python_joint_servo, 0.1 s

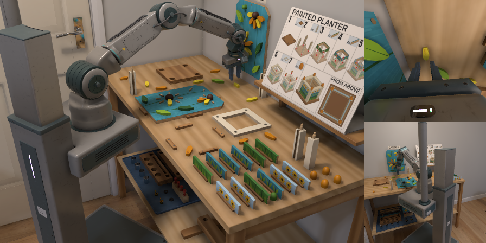R joints 10 61 -20 57 33 56 85, 755 -199 45, 24 9 -97, -85 51 -16, 26. Torso joints 470. Base. Camera -777 -992 739, 72 51 -48, 58 -82 -1
arm.servo_j([0.171, 1.063, -0.355, 0.987, 0.581, 0.984, 1.482])
arm.gripper.move(0.026)
torso.move(0.470)
base.move(0.000, 0.000, 0.000)

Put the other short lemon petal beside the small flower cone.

arm.servo_j([0.175, 1.073, -0.350, 0.985, 0.583, 0.977, 1.471])
